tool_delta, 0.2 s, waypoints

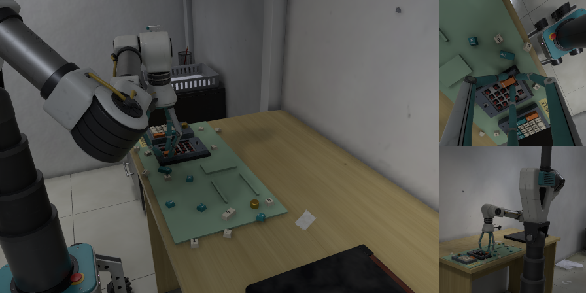R -164 490 900, -1 100 -1, -77 0 63, 23, tips 0 -19 200, 13 7 199, -17 10 200. Base. Camera 528, -1 47 88, 100 2 0

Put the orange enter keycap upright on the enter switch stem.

R500500499500500500502t500499500i501500500m499500500 B500500500
